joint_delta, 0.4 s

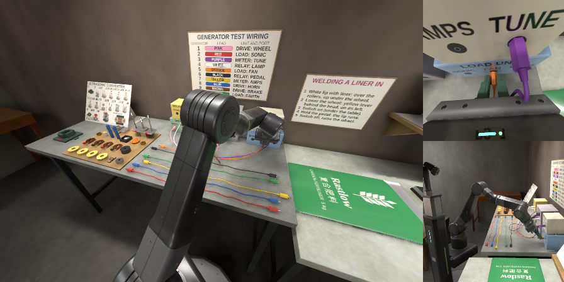R joints 79 43 60 17 43 -28, 176 -710 49, 31 -52 -79, -87 -50 -1, 15. Torso joints 240. Base. Head -42 34. Camera -106 -60 500, 61 -55 -57, -67 -74 0

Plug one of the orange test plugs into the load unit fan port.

R497508489497498504485 B500500500
